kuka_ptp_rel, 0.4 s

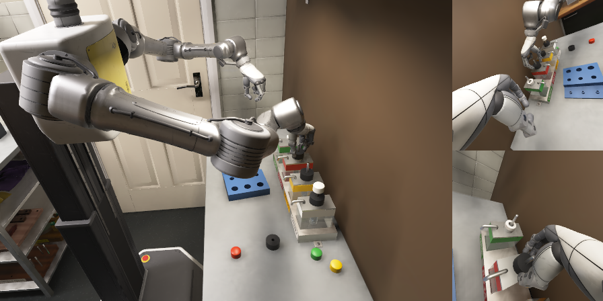R joints 68 26 -86 85 45 -42 46, 684 74 1007, 0 -1 -100, 71 70 0, 42, tips 14 21 134, 26 79 136, 7 80 135, -11 43 71. L joints 16 67 -20 123 72 -61 -3, 551 344 1099, 0 0 -100, -71 71 -1, 6, tips 17 -34 123, 18 -67 124, 7 -46 80, -11 -43 71. Torso joints 921. Base. Camera 431 -769 1615, -1 82 -57, 100 -3 -7

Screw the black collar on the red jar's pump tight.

R: PTP_REL {A1 -1.81, A2 -0.80, A3 1.92, A4 0.68, A5 -5.18, A6 -5.16, A7 7.59}
R: GRIP(36.9)
R: SET_thumb({thumb_x -0.2, thumb_y 2.2, thumb_z -0.8})
R: SET_index({index_x 0.1, index_y -0.3, index_z -0.9})
R: SET_middle({middle_x 0.0, middle_y -1.8, middle_z -0.8})
L: GRIP(5.9)
